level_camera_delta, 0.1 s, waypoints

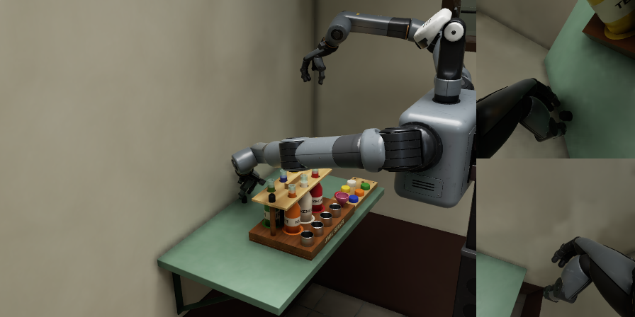R 256 556 1921, 0 100 0, -65 0 76, 50, tips 16 13 124, 27 80 125, 6 80 124, -13 40 66. L -26 918 1716, -34 92 17, -46 0 -89, 35, tips 17 -22 123, 26 -73 124, 6 -73 124, -13 -40 66. Base. Camera 960, -2 41 91, 100 5 0

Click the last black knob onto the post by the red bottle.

R500500500500500501499t500500500i500500500m500499500r500500500 L500518500500500500498t500498500i500501500m500501500r500500499 B500500500
